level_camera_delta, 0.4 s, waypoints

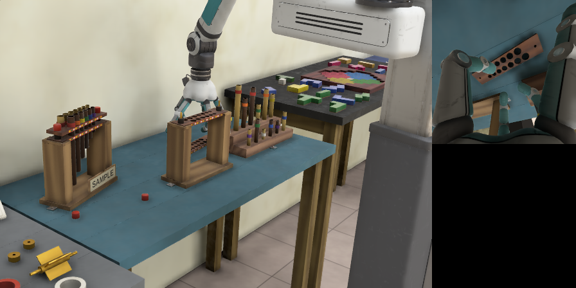R -25 545 1639, 0 100 -1, 89 -1 -45, 54, tips 0 -35 136, 113 -37 129, 20 29 136, -21 28 136, -113 -36 129. Base. Camera 1223, 2 34 94, 100 -5 0

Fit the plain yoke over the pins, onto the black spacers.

R501533506501507500501t500501499i500500500m500499499r501499499l500500500 B500500500
